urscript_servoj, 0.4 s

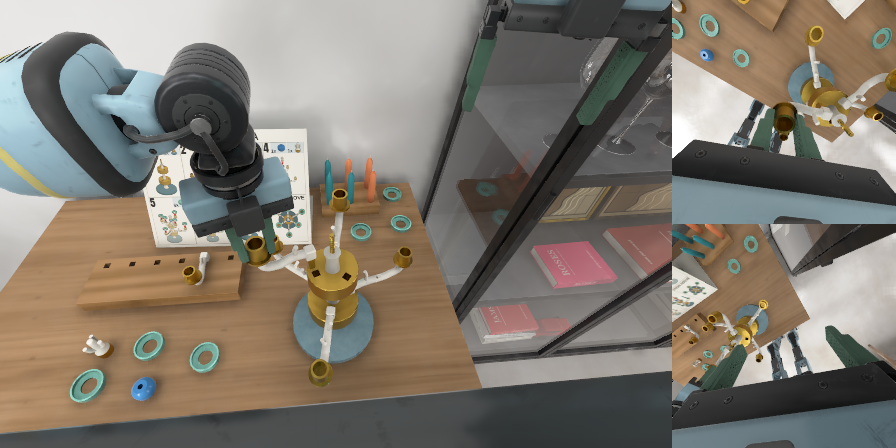R joints 139 46 -96 100 -64 104 -104, 430 -241 502, 0 -1 -100, -33 -94 1, 110. L joints 108 28 -83 113 -84 96 105, 389 82 331, -1 0 -100, 34 -94 -1, 27. Torso joints 485. Base. Camera 133 -7 664, 65 -5 -75, -8 -100 0
servoj([2.4211, 0.7970, -1.6715, 1.7438, -1.1130, 1.8188, -1.8238]) # right
rq_move(0) # right
servoj([1.8795, 0.4955, -1.4540, 1.9803, -1.4696, 1.6832, 1.8365]) # left
rq_move(193) # left
set_torso([0.485])
set_base([0.000, 0.000, 0.0000])

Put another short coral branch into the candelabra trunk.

servoj([1.8750, 0.4775, -1.4582, 1.9908, -1.4747, 1.6775, 1.8641]) # left
rq_move(255) # left
set_base([0.000, 0.000, -0.0001])
